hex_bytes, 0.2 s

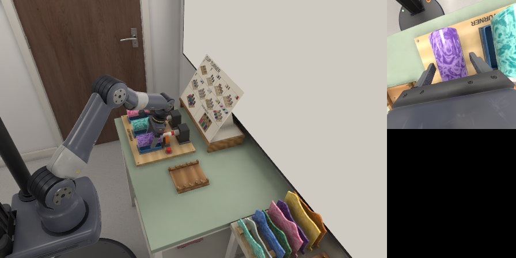R -171 908 979, -33 94 -12, -37 -1 93, 86. Base. Camera 977, 3 65 76, 100 -5 0

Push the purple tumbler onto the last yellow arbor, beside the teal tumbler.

87B7E96D580080080031D800800800
